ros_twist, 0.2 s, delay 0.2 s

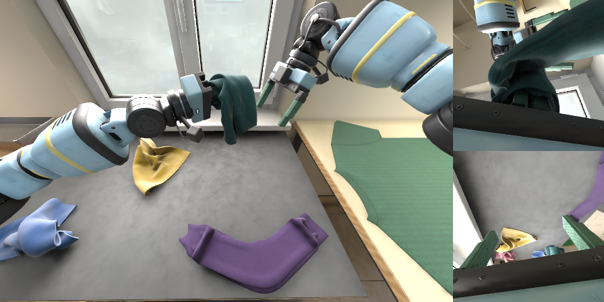R 643 -130 390, -16 40 -90, -93 -37 0, 108. L 605 -23 471, 41 -90 11, 51 13 -85, 4. Base. Head 0 43. Camera 242 0 609, 73 0 -68, 0 -100 0

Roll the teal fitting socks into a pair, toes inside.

right_twist: {linear: {x: 0.000, y: 0.000, z: 0.000}, angular: {x: 0.00, y: 0.00, z: 0.00}}
right_gripper: {position: 0.108}
left_twist: {linear: {x: -0.005, y: -0.003, z: -0.012}, angular: {x: -0.26, y: 0.60, z: -0.08}}
left_gripper: {position: 0.000}
cmd_vel: {linear: {x: 0.000, y: 0.000}, angular: {z: 0.00}}
head: {pan: 0.00, tilt: 0.00}
